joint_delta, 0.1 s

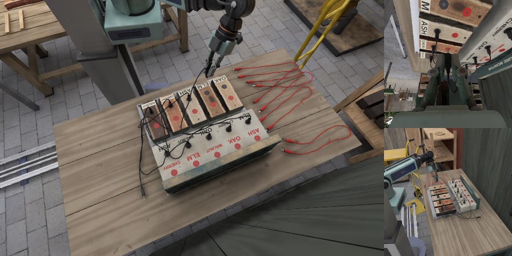R joints 44 96 7 7 -27 -101 98, 305 -385 1032, -38 -26 -89, 57 -82 0, 12. Torso joints 696. Base. Camera 183 -859 1606, 5 41 -91, 99 -13 -1

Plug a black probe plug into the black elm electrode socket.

R457403505505458532610488
